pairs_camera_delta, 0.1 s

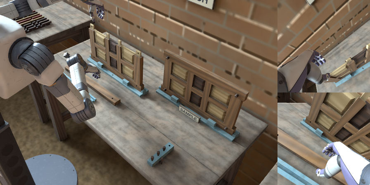R -297 -87 1677, -10 69 72, 66 -50 57, 60, tips 15 9 124, 21 84 125, 4 84 125, -13 85 122, -27 87 109. L -241 -436 1632, -2 76 65, -75 41 -51, 40, tips 15 -19 124, 21 -74 125, 4 -74 126, -13 -75 122, -28 -76 109. Base. Camera 1098, 1 -75 -66

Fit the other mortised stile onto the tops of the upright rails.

R: position x=+0 y=+0 z=+0 grip=-1 index index_x=+0 index_y=+0 index_z=+0 middle middle_x=+0 middle_y=+0 middle_z=+0 ring ring_x=+0 ring_y=+0 ring_z=+0 | L: position x=-22 y=-41 z=-7 rotation rx=+0.5 ry=-1.2 rz=-2.4 thumb thumb_x=+0 thumb_y=+0 thumb_z=+0 index index_x=+0 index_y=+0 index_z=+0 middle middle_x=+0 middle_y=+0 middle_z=+0 ring ring_x=+0 ring_y=+0 ring_z=+0 little little_x=+0 little_y=+0 little_z=+0 | base forward=+0 left=+0 turn_left=+0.0
